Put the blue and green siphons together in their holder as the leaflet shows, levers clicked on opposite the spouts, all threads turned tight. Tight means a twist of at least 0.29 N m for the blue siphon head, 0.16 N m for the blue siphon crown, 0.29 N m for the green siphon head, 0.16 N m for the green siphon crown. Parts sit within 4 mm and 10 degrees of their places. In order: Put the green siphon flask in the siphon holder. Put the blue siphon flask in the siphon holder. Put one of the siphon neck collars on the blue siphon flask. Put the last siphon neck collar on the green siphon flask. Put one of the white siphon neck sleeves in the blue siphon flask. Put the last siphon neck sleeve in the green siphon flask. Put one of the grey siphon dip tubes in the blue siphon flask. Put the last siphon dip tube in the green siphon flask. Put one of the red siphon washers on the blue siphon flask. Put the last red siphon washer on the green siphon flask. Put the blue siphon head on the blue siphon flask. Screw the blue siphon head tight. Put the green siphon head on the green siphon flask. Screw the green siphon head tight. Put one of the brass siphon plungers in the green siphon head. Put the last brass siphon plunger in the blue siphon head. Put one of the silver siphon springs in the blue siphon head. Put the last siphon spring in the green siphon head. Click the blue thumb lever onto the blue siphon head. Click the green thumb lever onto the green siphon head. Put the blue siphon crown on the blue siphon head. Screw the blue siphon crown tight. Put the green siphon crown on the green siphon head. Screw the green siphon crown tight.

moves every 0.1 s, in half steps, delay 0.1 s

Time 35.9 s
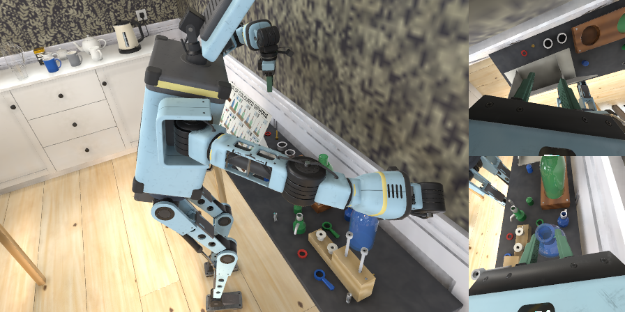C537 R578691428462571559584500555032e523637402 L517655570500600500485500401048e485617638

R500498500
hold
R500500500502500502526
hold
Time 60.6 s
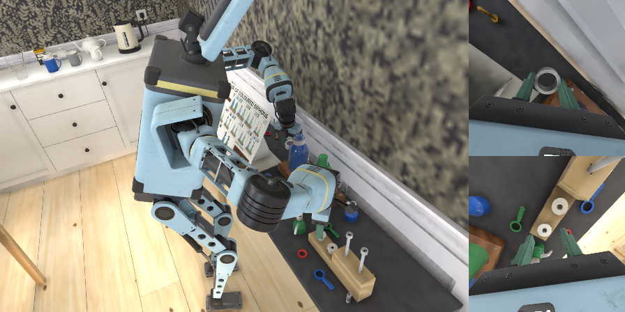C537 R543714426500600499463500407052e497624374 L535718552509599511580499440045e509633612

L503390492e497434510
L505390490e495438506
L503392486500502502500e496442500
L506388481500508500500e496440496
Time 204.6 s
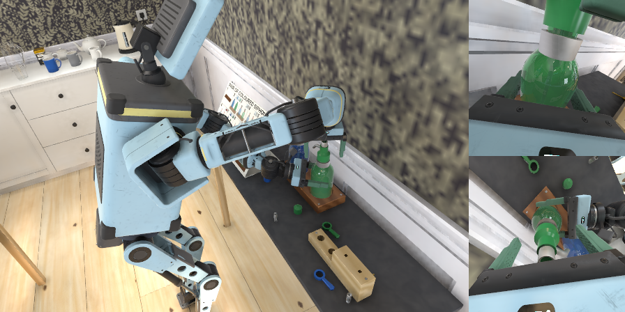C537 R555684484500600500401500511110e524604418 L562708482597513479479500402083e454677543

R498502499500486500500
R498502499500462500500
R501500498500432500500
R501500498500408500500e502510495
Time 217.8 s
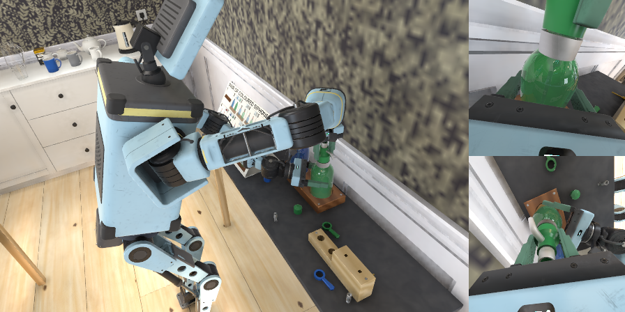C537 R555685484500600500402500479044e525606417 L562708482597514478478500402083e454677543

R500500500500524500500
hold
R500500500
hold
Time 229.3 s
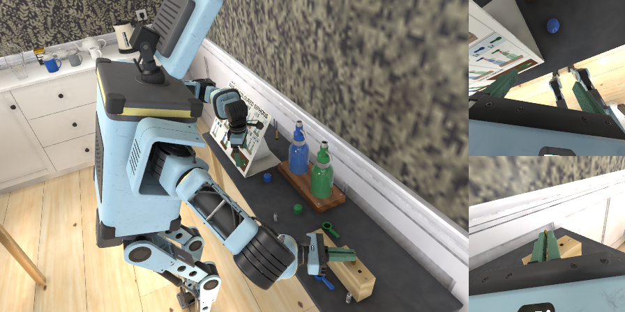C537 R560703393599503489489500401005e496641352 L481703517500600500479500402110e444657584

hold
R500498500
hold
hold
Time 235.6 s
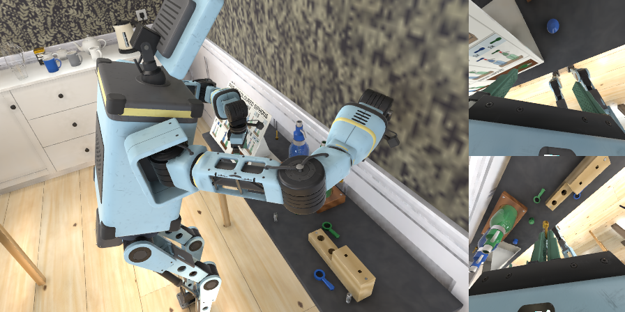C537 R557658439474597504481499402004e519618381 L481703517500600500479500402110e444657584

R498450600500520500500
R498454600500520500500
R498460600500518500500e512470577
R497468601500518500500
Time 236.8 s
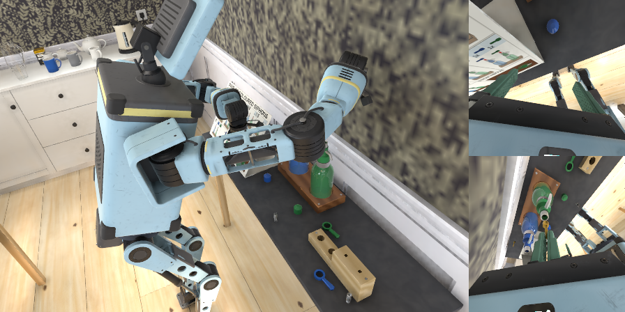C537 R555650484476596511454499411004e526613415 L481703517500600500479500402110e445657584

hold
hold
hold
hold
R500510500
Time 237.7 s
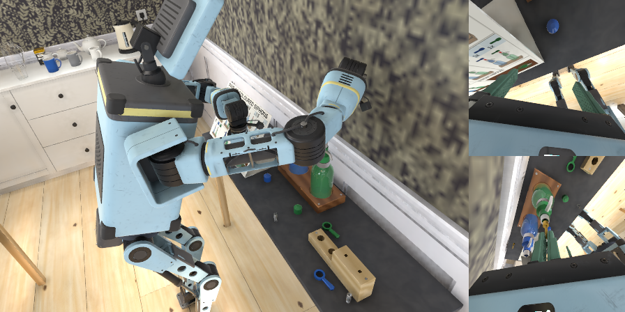C537 R555656484476596511454499411004e526616414 L481703517500600500479500402110e444657584

R500532500e500508496
R500538500
R500540500
R500534500
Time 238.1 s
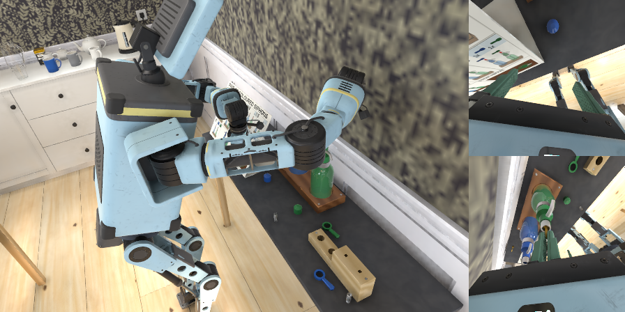C537 R555663484476596511454499411004e526618414 L481703517500600500479500402110e444657584

R500520500
R500508500
hold
R500502500
hold
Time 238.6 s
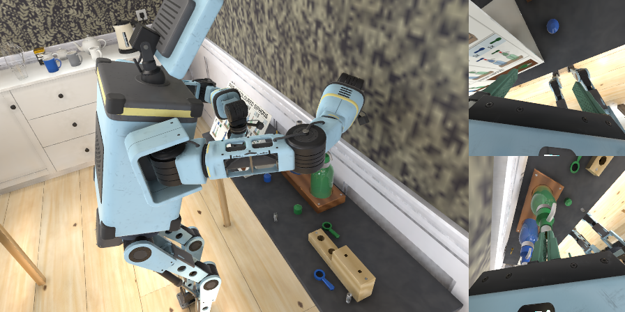C537 R555667484476596511454499411004e526621413 L481703517500600500479500402110e444657584

hold
hold
R500500500500500500516
hold
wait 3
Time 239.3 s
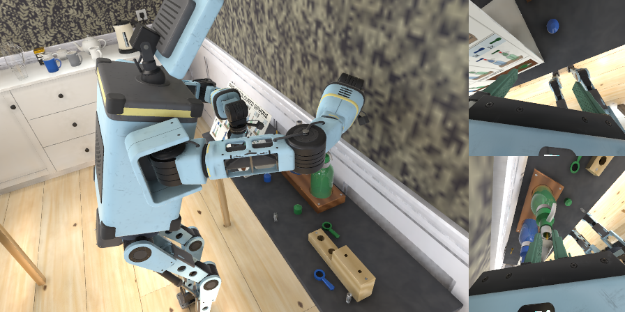C537 R555667484476596511454499411020e526621413 L481703517500600500479500402110e444657584

hold
R500486500 L499486502
R499470497 L498470505500498500500
R492456483 L495448517500494500500e506452522
R484456462498500499500 L486432531500488500500e499432537
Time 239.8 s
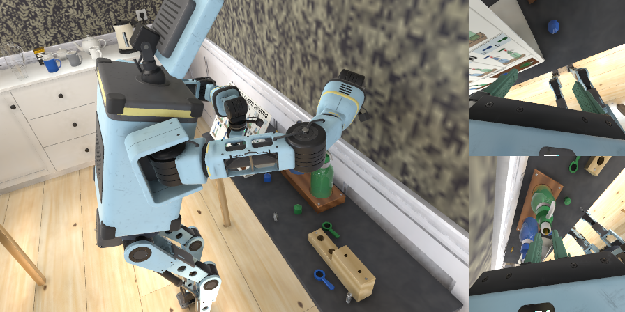C537 R555663484476596511454499411020e526620413 L481698518500600500480500402110e445656585

R476476435497500497500 L478424549500484500500e483420549
R466504413498500495500e485498400 L473426562499482502500e463432554
R462526403497500492500 L469430570499480502500e445448555
R463534405497500492500 L465438574500480500500
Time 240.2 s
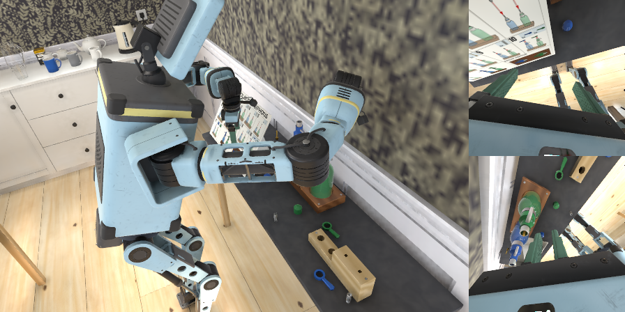C537 R549660468479597510454499411020e525617398 L476683529501600500492500400110e441641595

R464542408496500494500 L465444581502480501500
R465546410496500494500 L465448581501482503500
R466548409494500493500 L464448582499482502500
R465550410496500494500 L463450584500480500500
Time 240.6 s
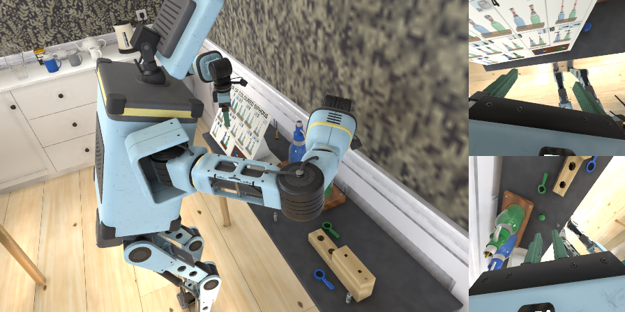C537 R542669448486599507454500411020e518621377 L468670546500600500506500400110e425633605

R464550412496498494500 L464452582500480500500
R466550413496498494500 L465454581502482501500
R467550411494500493500 L468458573502486501500
R467552411494500493500 L473464560499490502500
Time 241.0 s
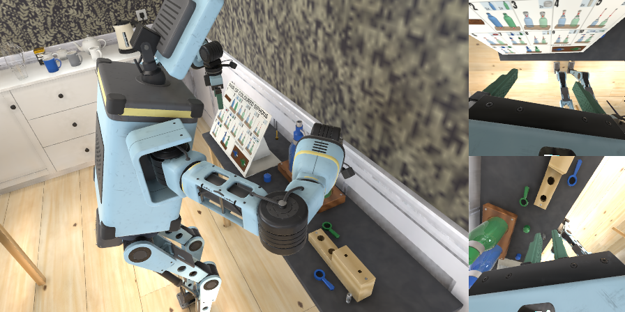C537 R535680429491599505455500411020e506625360 L460660564501600500520500402110e406627611

R465552410497500492500 L482476542499494502500
R465552410497500492500 L489486526
R467552411496500494500 L494494513
R467550411496500494500
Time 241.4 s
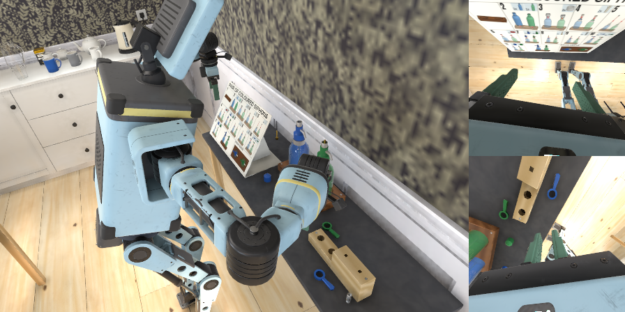C537 R527692410496600502454500411020e490626346 L457655572500600499523499403110e396625613

R471544422496500494500
R472538433
R481526454
R489516471498500499500
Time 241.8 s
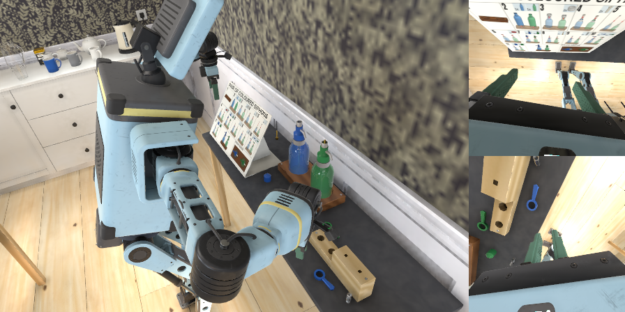C537 R521701394500600500454500411020e476624337 L457655572500600500523500403110e396625613

R497506488
hold
R500500500
hold
B501500500
B507503500
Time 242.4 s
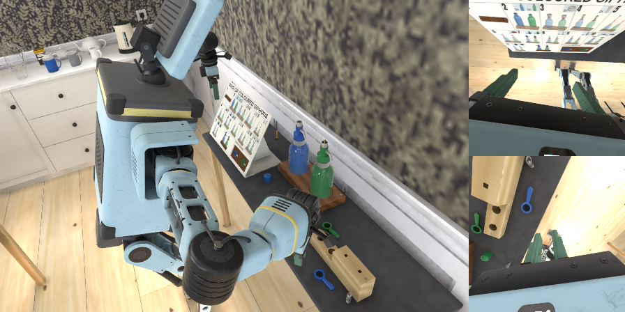C537 R521702392500600500454500411020e473623336 L457655572500600500523500403110e396625613

B517508500
B529514500
B540520500
B549523499
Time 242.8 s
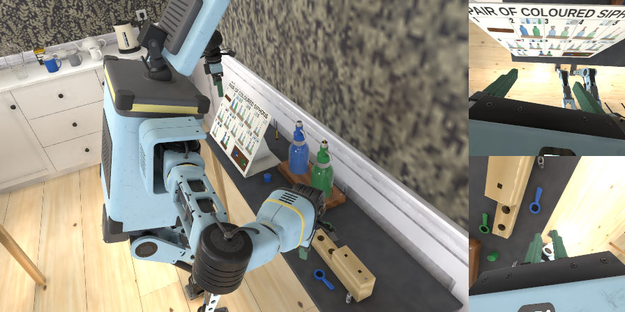C537 R526702399500600500454500411020e477623342 L463655579500600500523500403110e401625618

B555526499
L502500501 B557527500
B556527500
B553525500
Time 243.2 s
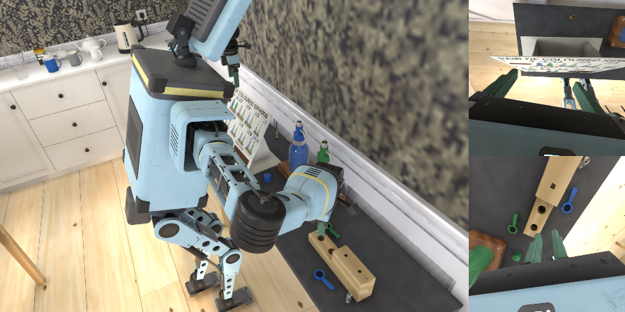C537 R544702419500600500454500411020e493623361 L480655599500600500523500403110e417625637

B547522499
B539518500
B528514500
B516508500
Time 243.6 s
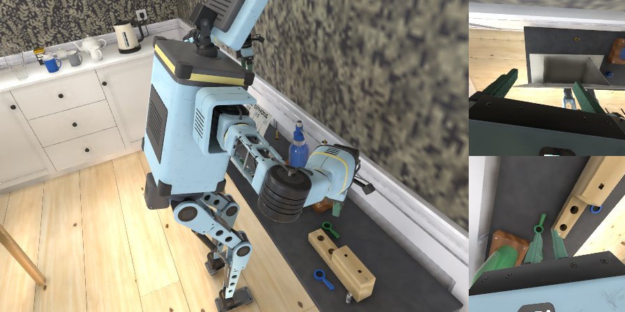C537 R558702436500600499454499411020e509623378 L495656615500600499523500403110e433625655

hold
hold
hold
hold
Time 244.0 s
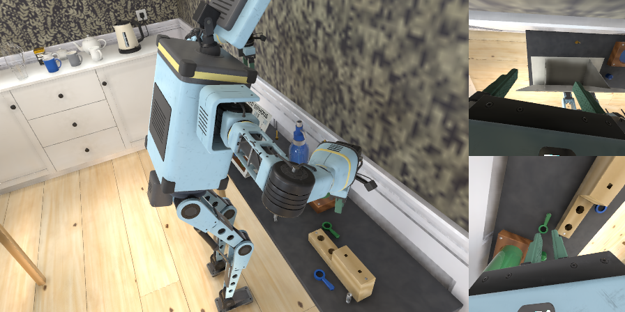C537 R559702437500600500454500411020e511623381 L496655617500600500523500403110e435625658

hold
hold
hold
hold
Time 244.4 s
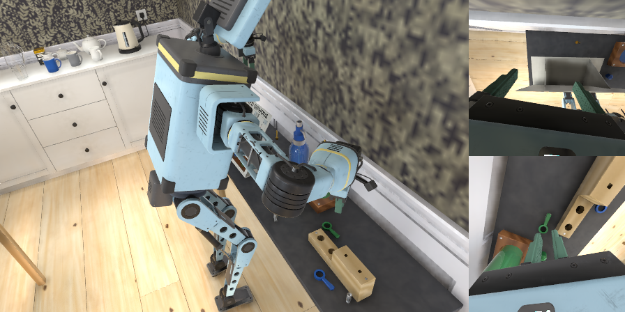C537 R559702437500600500454500411020e511623381 L496655617500600500523500403110e435625658

Le496490500
Le494476499
Le491474500
Le491478500
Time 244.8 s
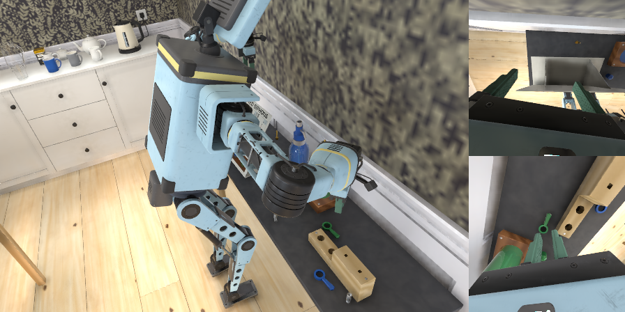C537 R559702437500600500454500411020e511623381 L496655617500600500523500403110e435622658

Le492474499
Le492474499
Le492476499
Le492476499
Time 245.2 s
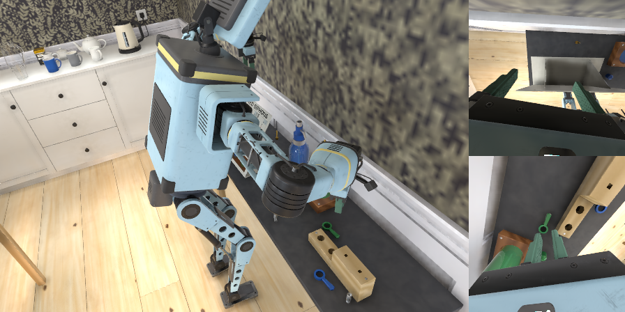C537 R559702437500600500454500411020e511623381 L496655617500600500523500403110e433617658

Le492476499
hold
hold
hold
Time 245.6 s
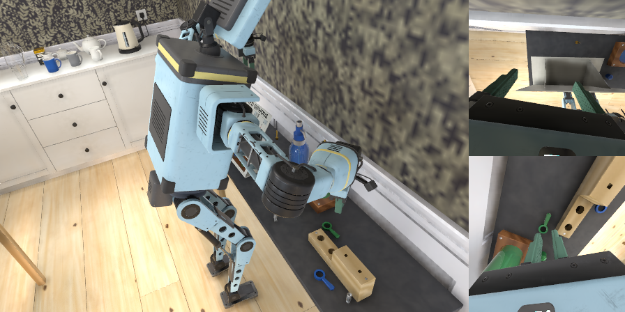C537 R559702437500600500454500411020e511623381 L496655617500600500523500403110e432613658

L508496491
L524494475e534482497
L544494454501498498500
L561496435502496496460
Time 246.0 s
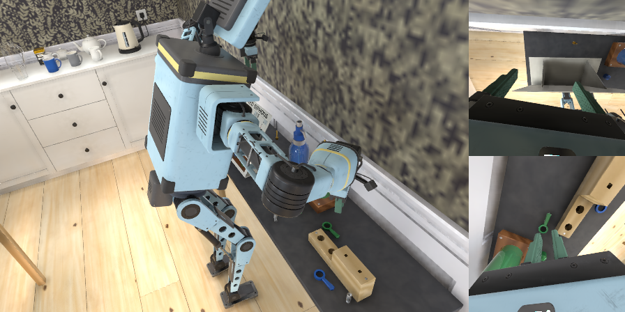C537 R559702437500600500454500411020e511623381 L499654613500600500523500403110e435611657

L570508426502494494460
L572526425502490494460
L565550435501482494460e589500471
L555572448501472494460e572512475
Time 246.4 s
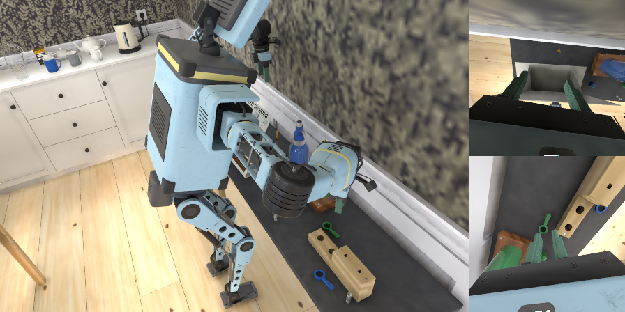C537 R559702437500600500454500411020e511623381 L514658598503600501529500404066e456607653

L546586465503454493467e562528477
L538592477504438491500e553534479
L527590488505434489500e539536484
L515582496508438486500e530534487
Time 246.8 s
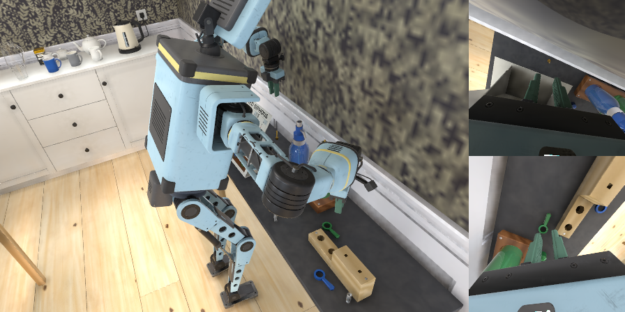C537 R559702437500600500454500411020e511623381 L524676591507600506562500421026e470612647

L503582499510448487500e524536489
L496578498512460488500e525538487
L493574497510478491500e523538486
L491570496508494492500e515536491
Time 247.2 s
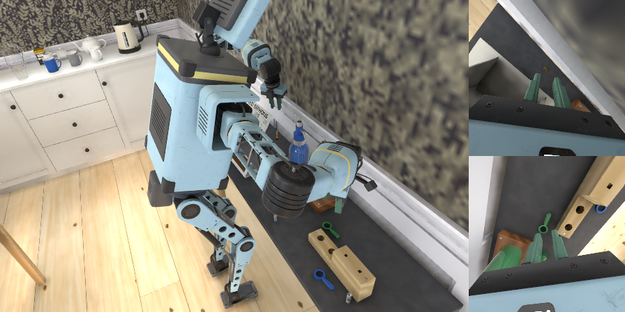C537 R559702437500600500454500411020e511623381 L524693590511598517585499447026e477620644

L491562496504508495500
L491560496503518497500
L491560496503532499500
L492558494499544502500
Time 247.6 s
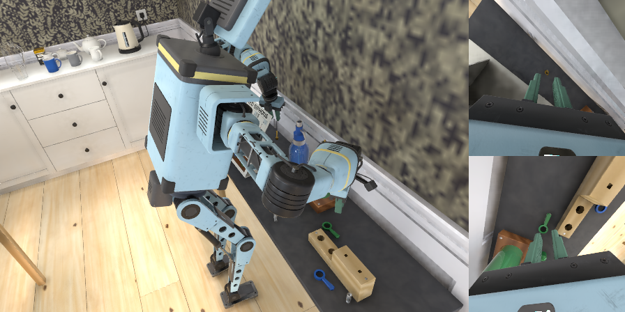C537 R559702437500600500454500411020e511623381 L522707589515597519581499441026e479627643

L497546497495554507500e491508505
L503528499493560510500
L508500501495552511500
L510486502495536511500
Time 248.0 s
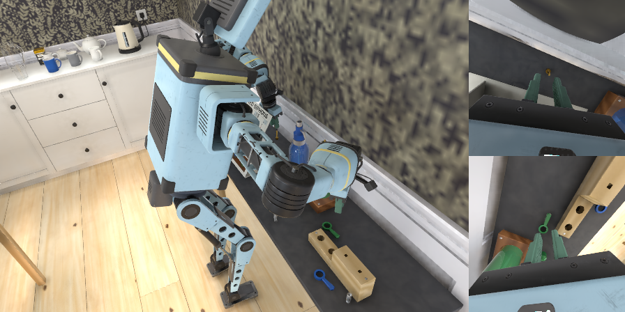C537 R559702437500600500454500411020e511623381 L522715588516598509551500414026e478630644

L508494501497518507500
L502510501
L499514502
L500508500
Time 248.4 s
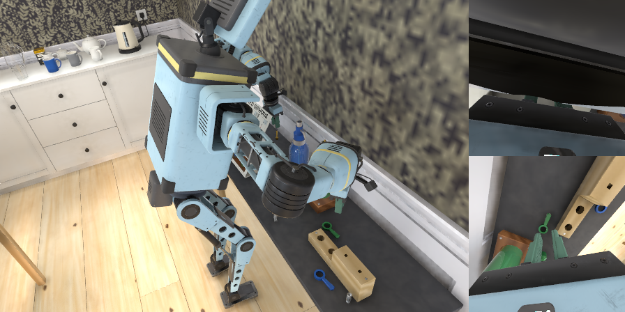C537 R559702437500600500454500411020e511623381 L523715589513599506540500408026e477628644

L500504500
hold
hold
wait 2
L501508498
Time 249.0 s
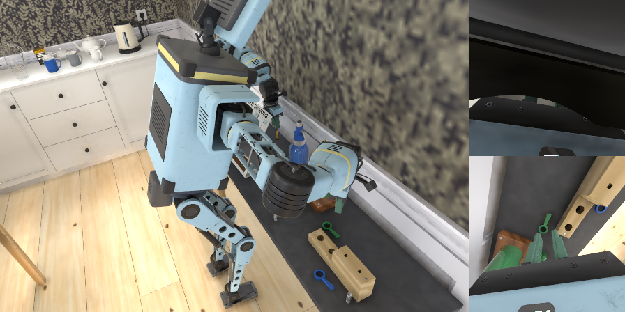C537 R559702437500600500454500411020e511623381 L523716589513599506540500408026e478629644

L502516496
L502528494
L502534494e511516490
L500530496
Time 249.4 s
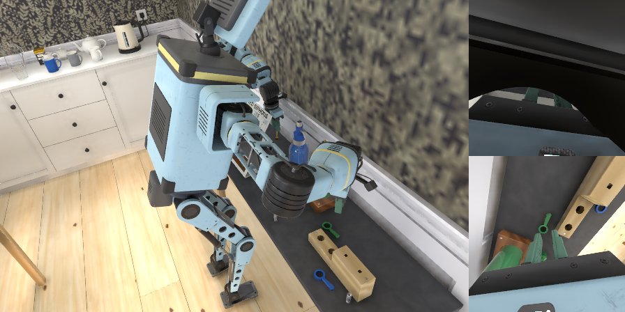C537 R559702437500600500454500411020e511623381 L524720588513599506540500408026e478631643

L503518499
L500512500
L500506500
hold
